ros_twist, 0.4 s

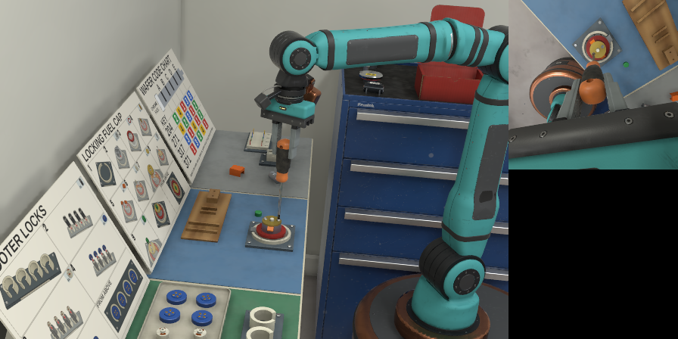R 574 84 1029, 1 2 -100, 75 -66 0, 31. Camera 905 1481 1627, -17 -90 -41, -99 16 5

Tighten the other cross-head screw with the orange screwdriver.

twist: {linear: {x: 0.001, y: -0.001, z: 0.014}, angular: {x: 0.00, y: 0.00, z: 0.75}}
gripper: {position: 0.022}
